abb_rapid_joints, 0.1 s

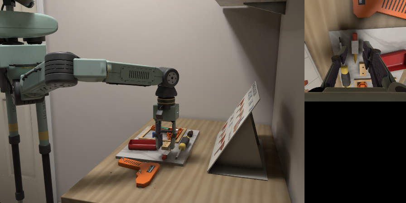R joints 22 108 -98 92 -72 82 143, 728 220 66, 0 0 -100, -97 -25 0, 38. Torso joints 607. Camera 1294 -687 449, -56 80 -21, 82 57 0
MoveAbsJ [22.2,108.1,-98.1,91.9,-72.0,81.5,142.5], vmax, fine, tool0;
g_MoveTo 38.2;
Set_torso [607.3];

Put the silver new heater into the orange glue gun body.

MoveAbsJ [21.9,107.8,-98.4,91.9,-72.3,81.3,142.3], vmax, fine, tool0;
